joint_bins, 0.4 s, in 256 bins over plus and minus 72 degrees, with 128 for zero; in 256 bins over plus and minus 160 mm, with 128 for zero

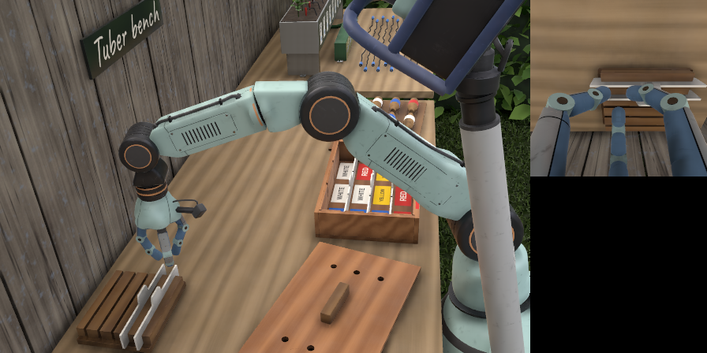R joints -22 32 63 -5 75 -47, 547 211 123, -1 -1 -100, 34 94 -1, 24, tips 0 -20 146, 17 9 146, -18 10 147. Torso joints 156. Base. Camera -81 975 846, 39 -77 -50, -91 -40 -9

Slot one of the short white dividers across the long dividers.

122 147 98 128 140 132 43 128 128 128 128 128 128 128 128 128 128 128 128 128
